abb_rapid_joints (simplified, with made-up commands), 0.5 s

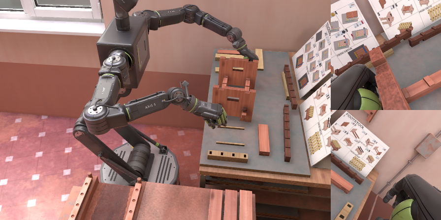R joints 93 88 -88 121 58 -46 42, 492 -368 1041, 34 2 -94, 94 6 34, 17, tips 15 25 125, 15 69 126, 7 44 75, -10 40 66, -22 39 59. L joints 79 47 -89 78 77 -42 36, 623 227 893, -3 -27 -96, -100 8 1, 0, tips 15 -36 125, 16 -60 125, 7 -44 73, -10 -40 64, -21 -39 59. Torso joints 409. Base. Camera 508 -1369 1972, -17 74 -65, 98 19 -4
T_ROB_R: MoveAbsJ [93.0,88.0,-88.3,120.7,58.3,-46.1,42.1], v10, fine, tool0;
T_ROB_R: g_MoveTo 17.0;
T_ROB_R: Set_thumb [15.2,24.6,124.9];
T_ROB_R: Set_index [15.0,69.5,125.6];
T_ROB_R: Set_middle [6.6,43.7,74.5];
T_ROB_R: Set_ring [-9.6,40.4,66.3];
T_ROB_R: Set_little [-21.6,39.2,59.5];
T_ROB_L: MoveAbsJ [79.1,47.0,-89.2,78.3,77.3,-42.5,35.9], v10, fine, tool0;
T_ROB_L: g_MoveTo 0.4;
T_ROB_L: Set_thumb [15.4,-36.2,124.5];
T_ROB_L: Set_index [15.6,-59.6,125.3];
T_ROB_L: Set_middle [6.6,-43.8,72.8];
T_ROB_L: Set_ring [-10.1,-40.2,64.5];
T_ROB_L: Set_little [-21.3,-38.7,58.7];
Set_torso [408.7];
Set_base [0.0,0.0,0.0];

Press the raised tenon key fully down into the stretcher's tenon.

T_ROB_R: MoveAbsJ [92.9,87.9,-88.3,120.6,58.3,-46.0,42.1], v10, fine, tool0;
T_ROB_R: g_MoveTo 16.8;
T_ROB_R: Set_thumb [15.4,24.7,124.9];
T_ROB_R: Set_index [14.4,69.6,125.5];
T_ROB_R: Set_middle [6.6,43.8,74.7];
T_ROB_R: Set_ring [-9.6,40.2,66.1];
T_ROB_R: Set_little [-21.4,39.2,59.5];
T_ROB_L: MoveAbsJ [79.0,46.0,-88.9,76.5,78.0,-42.4,34.7], v20, fine, tool0;
T_ROB_L: g_MoveTo 0.2;
T_ROB_L: Set_thumb [17.3,-53.5,117.9];
T_ROB_L: Set_index [18.6,-43.4,119.0];
T_ROB_L: Set_middle [6.6,-43.9,66.4];
T_ROB_L: Set_ring [-10.0,-40.2,59.5];
T_ROB_L: Set_little [-20.7,-39.3,53.6];
